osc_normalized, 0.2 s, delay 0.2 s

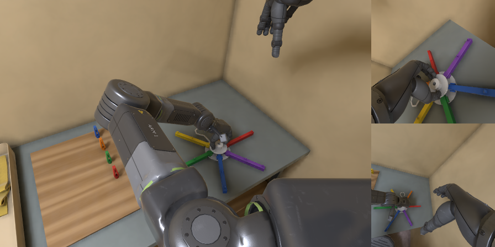R 435 45 505, -1 0 -100, 100 0 -1, 96, tips 15 -12 123, 21 106 124, 4 106 125, -13 107 122, -28 104 102. L 516 89 43, 3 -1 -100, -57 82 -3, 42, tips 15 -18 124, 23 -76 126, 7 -75 125, -10 -41 66, -22 -39 60. Base. Camera -97 260 741, 72 -4 -69, -2 -100 4

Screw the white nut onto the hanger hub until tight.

[0.000, -0.002, 0.000, 0.000, 0.000, 0.000, -1.00, 0.000, 0.000, 0.000, 0.000, 0.000, 0.000, 0.000, 0.000, 0.000, 0.000, 0.000, 0.000, 0.000, 0.000, 0.000, -0.004, -0.006, -0.004, 0.011, 0.009, 0.304, 0.12, 0.000, 0.000, 0.000, 0.000, 0.000, 0.000, 0.000, 0.000, 0.000, 0.000, 0.000, 0.000, 0.000, 0.000, 0.000, 0.000, 0.000, 0.000]
